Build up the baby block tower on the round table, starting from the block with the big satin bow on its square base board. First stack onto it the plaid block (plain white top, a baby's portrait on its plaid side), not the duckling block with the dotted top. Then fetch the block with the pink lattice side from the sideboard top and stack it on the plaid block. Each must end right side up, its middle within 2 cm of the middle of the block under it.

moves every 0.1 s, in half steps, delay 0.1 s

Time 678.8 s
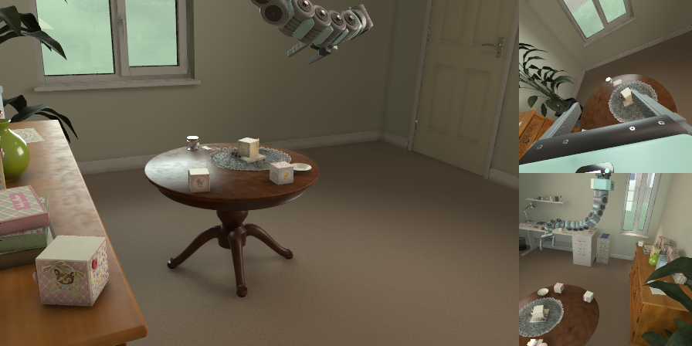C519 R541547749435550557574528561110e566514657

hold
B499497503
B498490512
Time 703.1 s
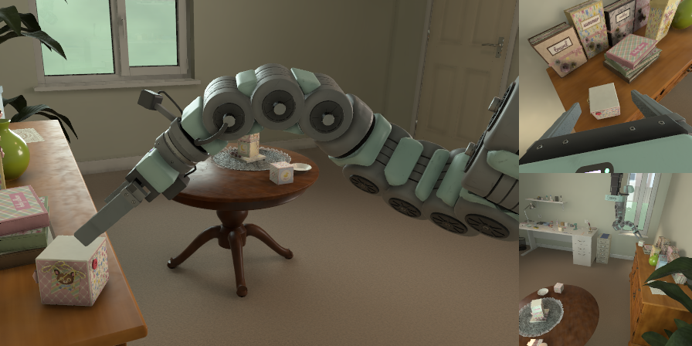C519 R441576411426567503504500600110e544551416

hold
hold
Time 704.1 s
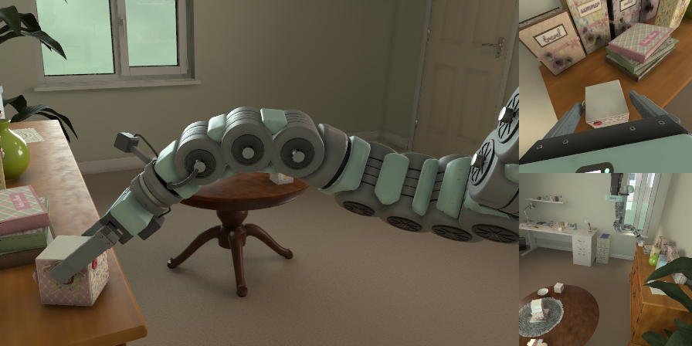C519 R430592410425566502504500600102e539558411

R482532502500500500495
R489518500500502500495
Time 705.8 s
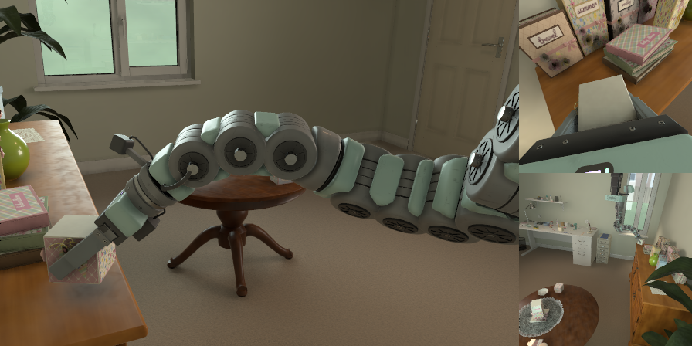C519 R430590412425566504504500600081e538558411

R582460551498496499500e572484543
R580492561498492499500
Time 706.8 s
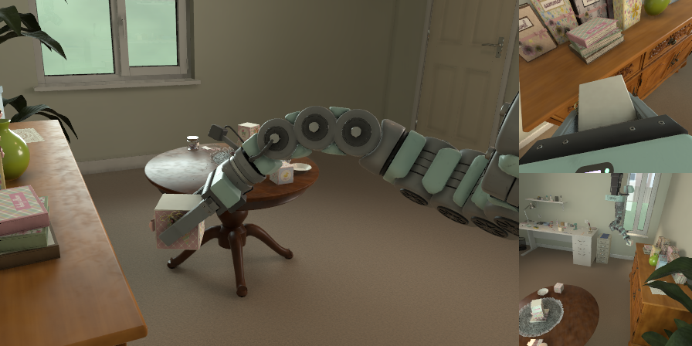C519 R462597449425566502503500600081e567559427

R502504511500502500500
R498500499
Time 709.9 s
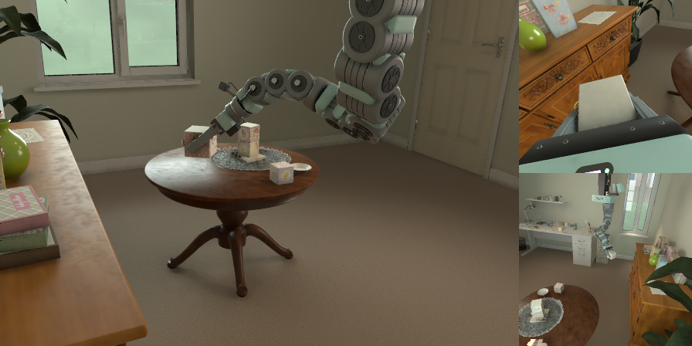C519 R453597594427566515520500598081e554559553

B514427486
B514427486
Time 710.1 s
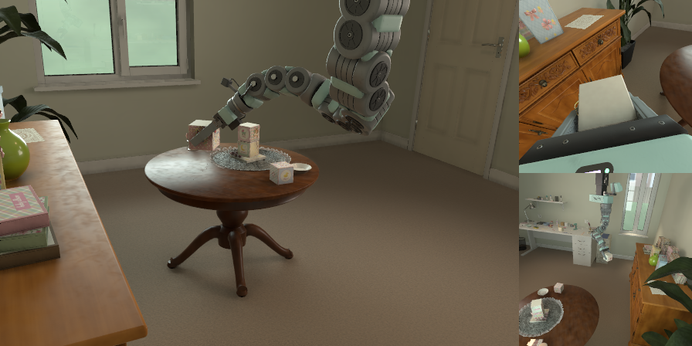C519 R454598613427566516522500598081e553559570

B514427486
B515428486
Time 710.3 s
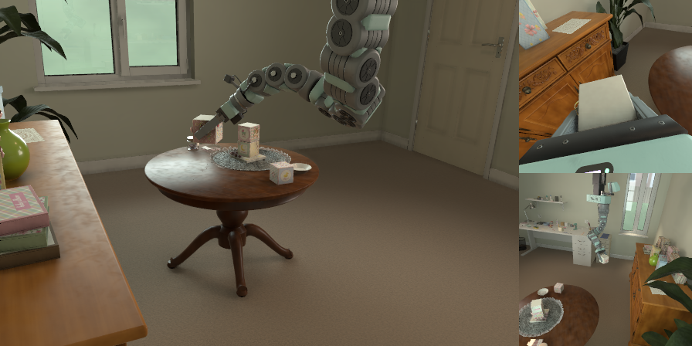C519 R456598637427566518525500597081e554559596

B514429486
B514430487
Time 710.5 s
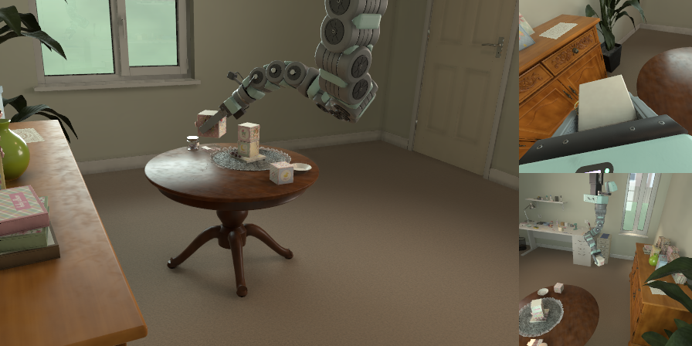C519 R457598651428566520526500597081e554559604

B513431487
B513432487
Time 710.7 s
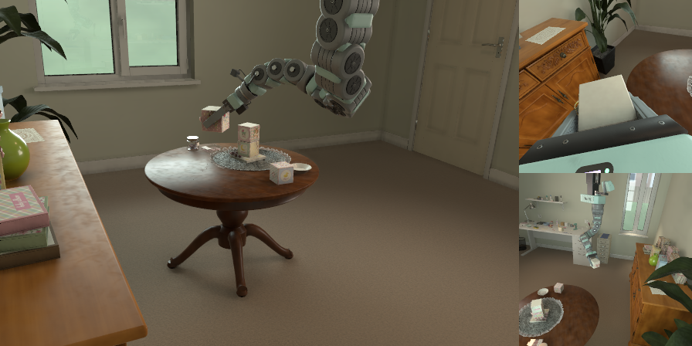C519 R458598670428566521528500596081e555559621

B513434487
B513436488
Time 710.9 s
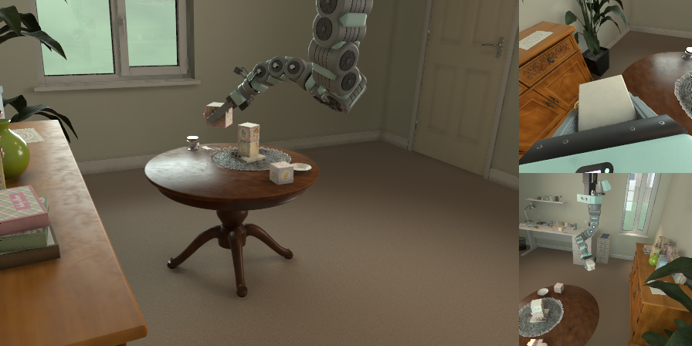C519 R461598692429566523530500595081e556559644

B512439488
B511441489
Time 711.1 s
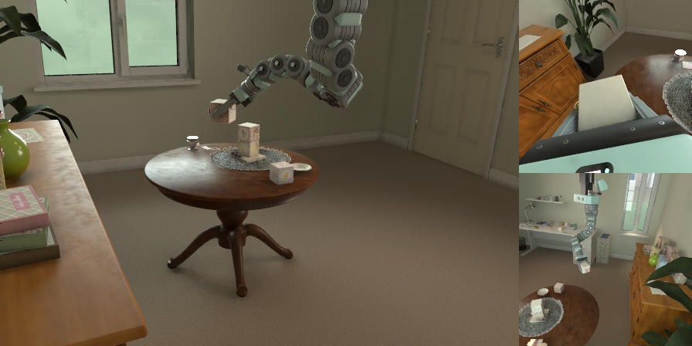C519 R463597708429566524532500595081e558559659

B511443489
B511446490
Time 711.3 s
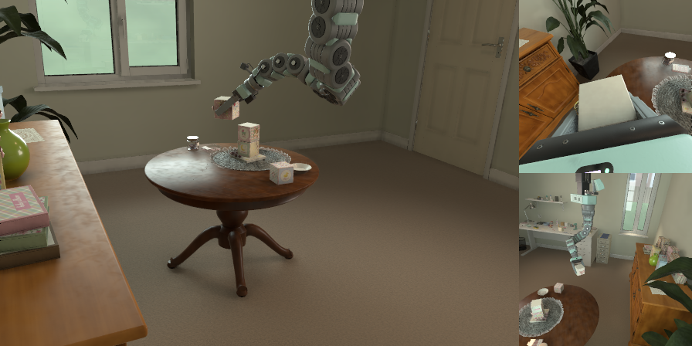C519 R466598723430566525534500594081e559559672

B510450490
B509453491
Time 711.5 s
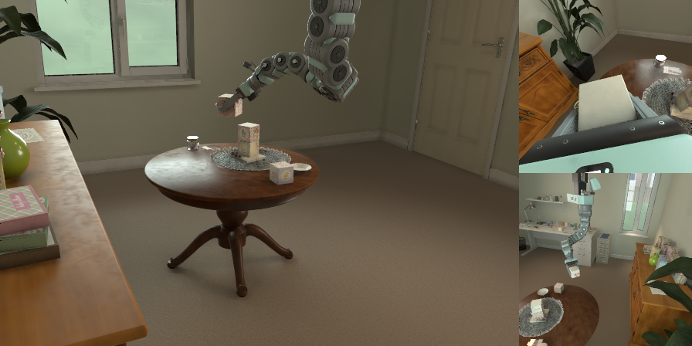C519 R468597734430566526535500594081e560559678

B509456491
B508459492
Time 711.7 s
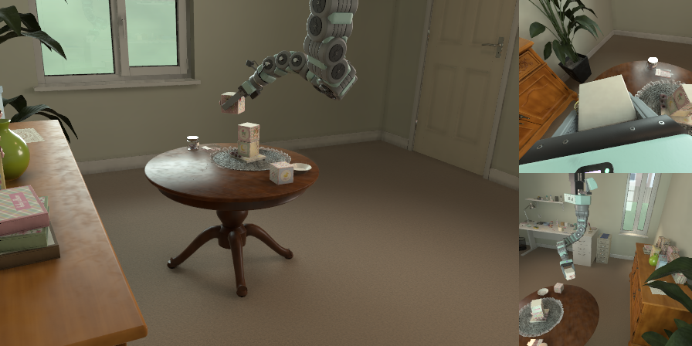C519 R471598749430566527537500593081e562559694

B508463493
B507466494
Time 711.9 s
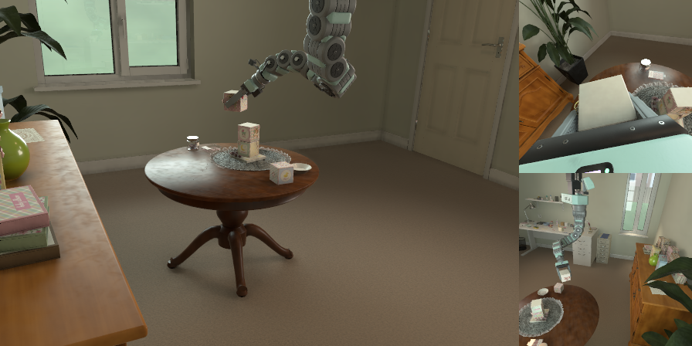C519 R473597759431566528538500593081e564559703

B506470494
B505474495
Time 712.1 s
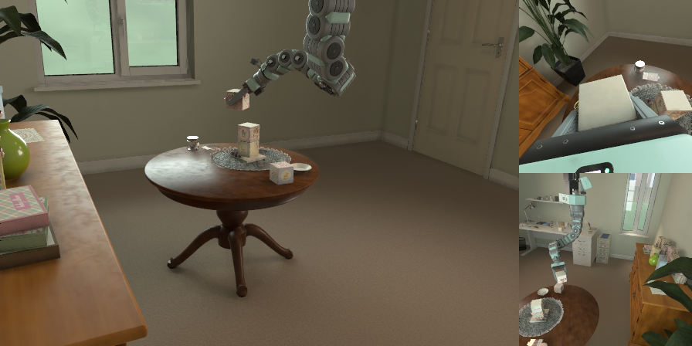C519 R474597766431566529538500592081e564559707

B504479496
B504483497
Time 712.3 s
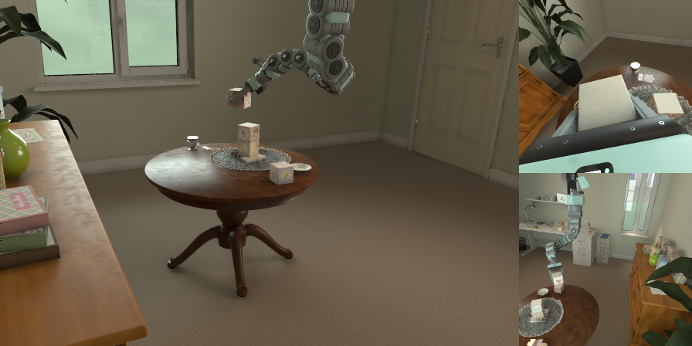C519 R476598773431566529539500592081e566559713

B503487497
B502491498
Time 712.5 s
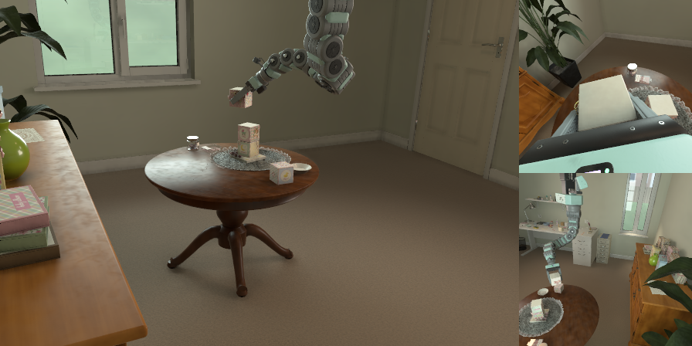C519 R477598778431566530540500592081e566559718

B501495499
hold
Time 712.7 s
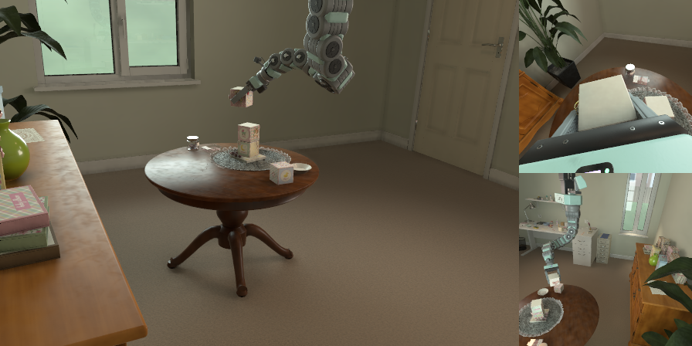C519 R477598780431566530540500592081e567559720

hold
hold
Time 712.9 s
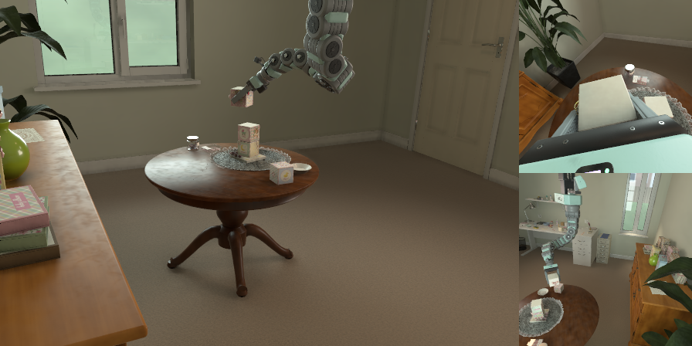C519 R477598780431566530540500592081e567559720

hold
R505512527500504500500
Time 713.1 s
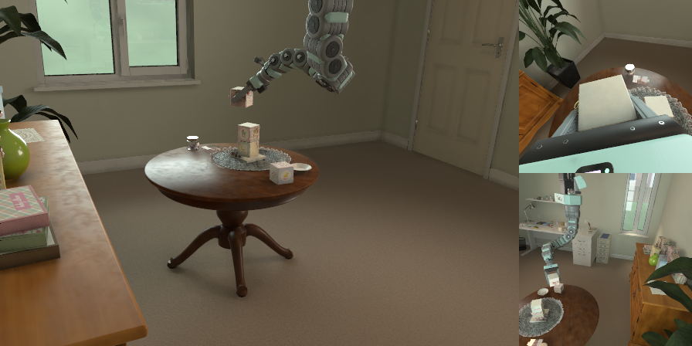C519 R477598780431566530540500592081e567559719

R511524557500508500500
R516534585502512501500
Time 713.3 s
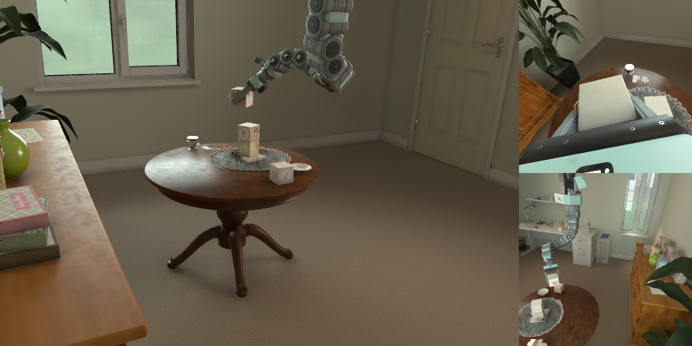C519 R478599783432566531541500591081e565560721

R523542595502516501500
R526548601501518498500
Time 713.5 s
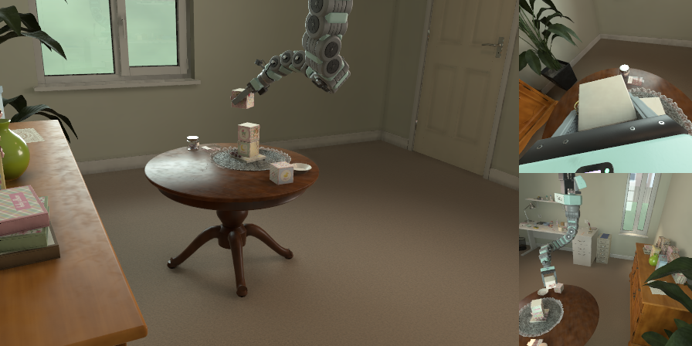C519 R479603793432565534545501589081e561561725

R526548601503518499500
R521548595503516499500
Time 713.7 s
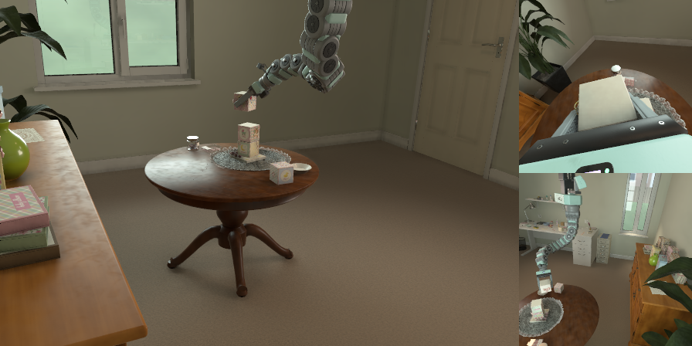C519 R482608803434565537550501587081e557562729

R523552583503516499500
R518556564501512498500
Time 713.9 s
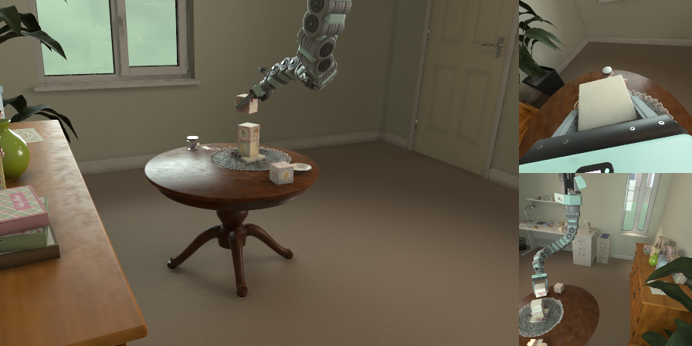C519 R483611811435565540553500585081e554562731

R514556543501508498500
R509554522
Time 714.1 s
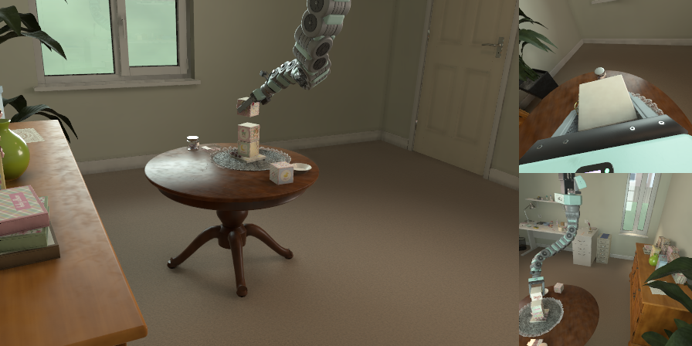C519 R485617818437564543556500583081e549562734

R506548508
R503542499499502497500
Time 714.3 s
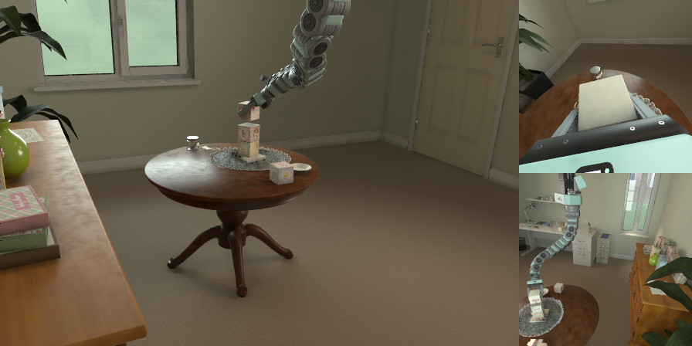C519 R485624821437564544557500582081e545564736

R501526498
R500514500
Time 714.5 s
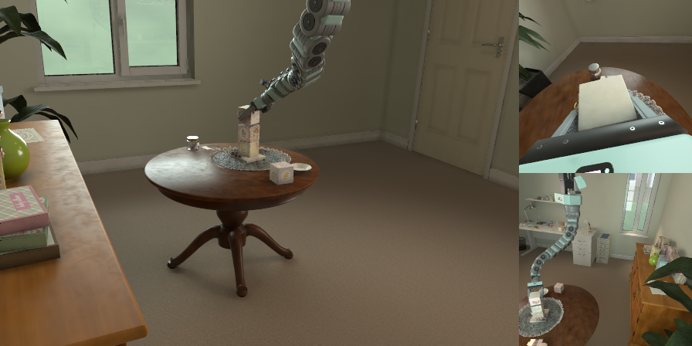C519 R486627821438565544558500582081e544565736

hold
hold
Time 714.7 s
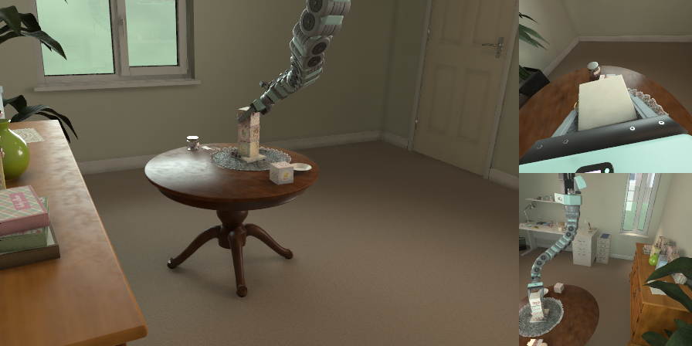C519 R485628821438565544558500582081e544565737

hold
R502500501502500501512
hold
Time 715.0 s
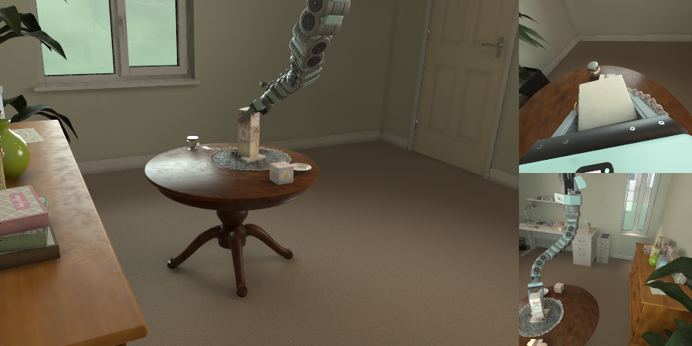C519 R485628821438565544558500581081e544565736

hold
hold
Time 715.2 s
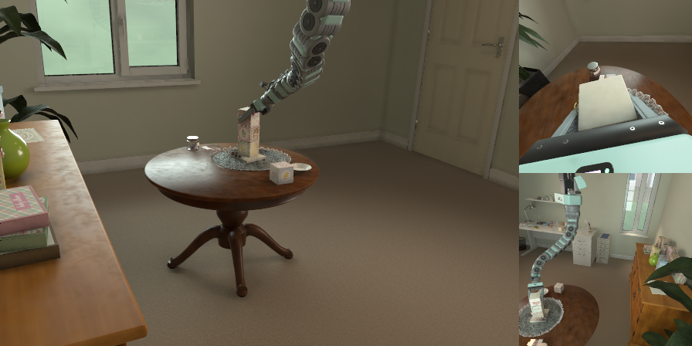C519 R486628821438565544558500582084e544565736

hold
hold
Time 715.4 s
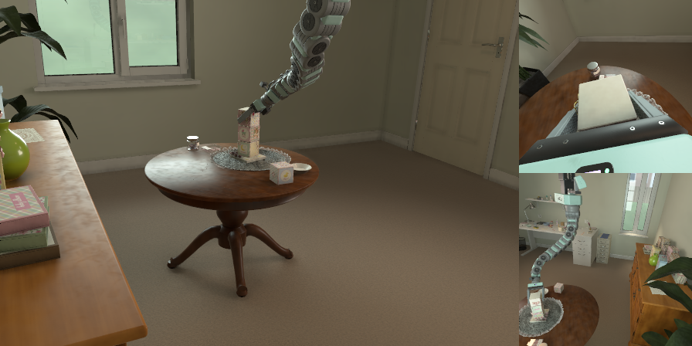C519 R486629821438565544558499581093e544565736

R508492494500500500517
R522476485
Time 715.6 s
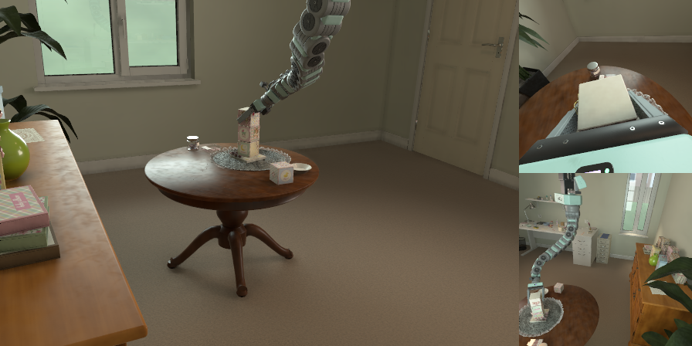C519 R486628821438565544558499581097e545565736

R539460474e562510469
R548442466500500500500
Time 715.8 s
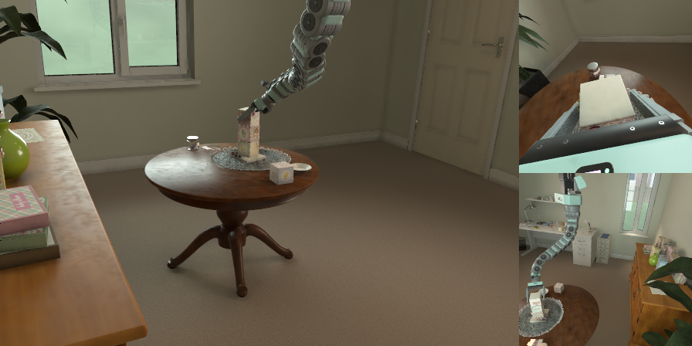C519 R488626819438565545558499581110e547566734

R552434461
R551430459
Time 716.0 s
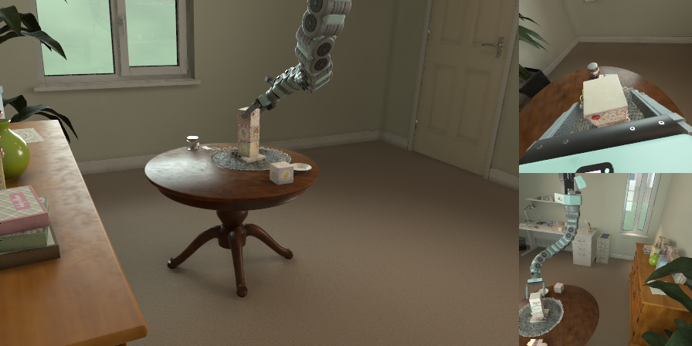C519 R494619815439565545559499581110e560565729

R552432461
R547432464
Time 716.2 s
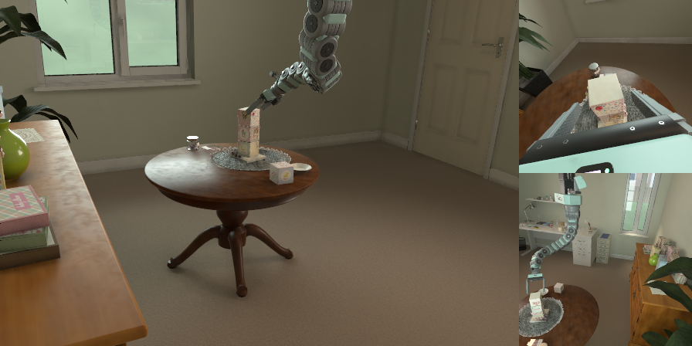C519 R500611811439565545559499581110e568562725

R541442468
R534450476
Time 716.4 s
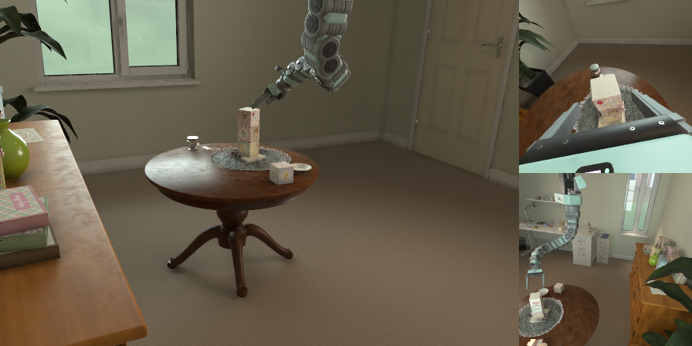C519 R504606808439565545559499581110e572561724

R522466485
R511484493
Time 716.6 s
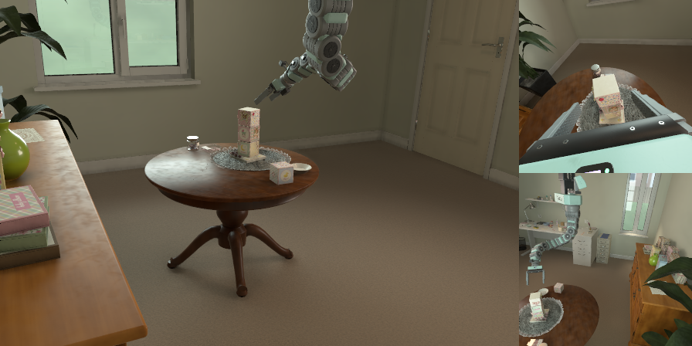C519 R507601805439565545559499581110e577558722

hold
hold
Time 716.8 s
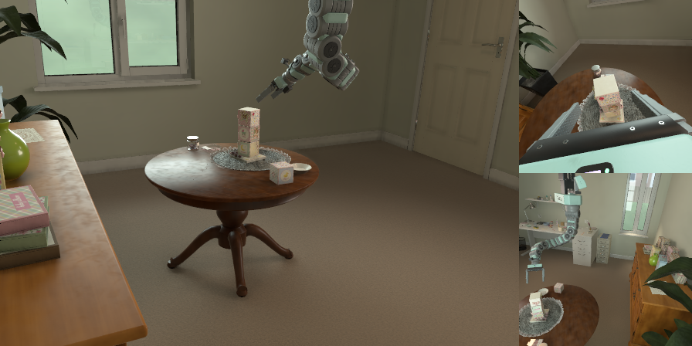C519 R509599804439565545559499581110e579557722

hold
hold
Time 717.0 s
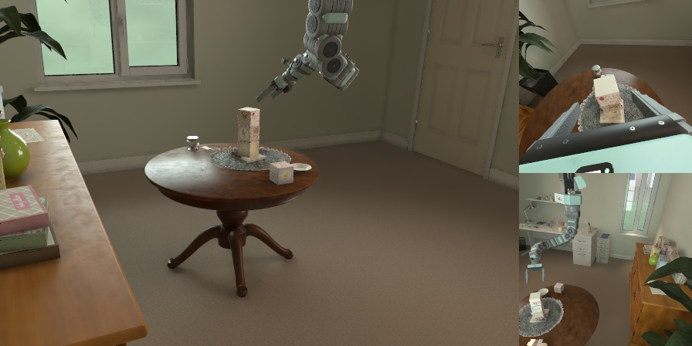C519 R509599804439565545558499581110e579557722

hold
hold
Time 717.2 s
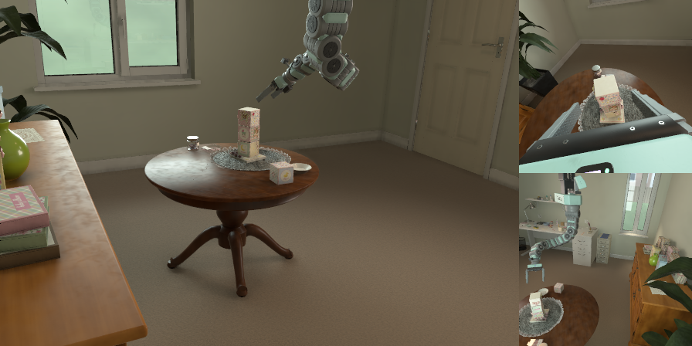C519 R509599804439565545558499581110e579557722

hold
hold
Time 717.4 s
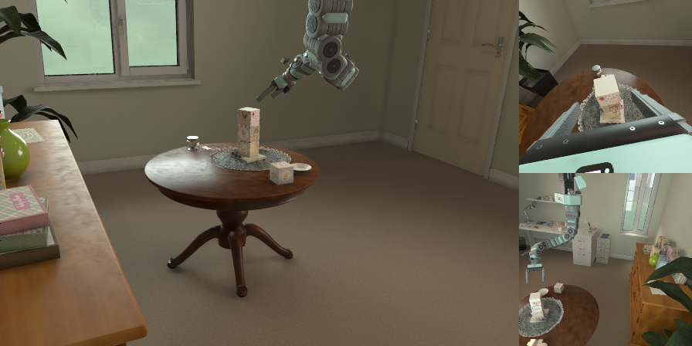C519 R509599804438565545558499581110e579557722

hold
hold
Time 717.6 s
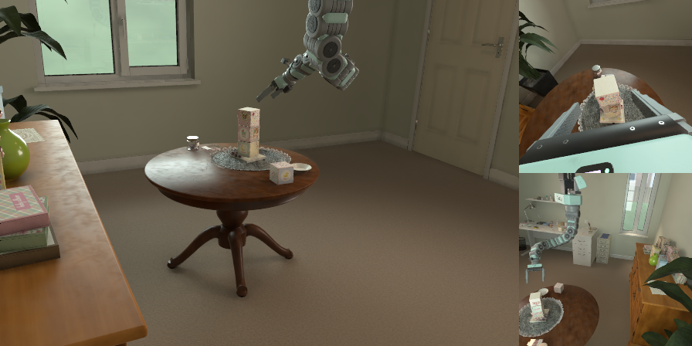C519 R509599804438565545558499581110e579557722

done
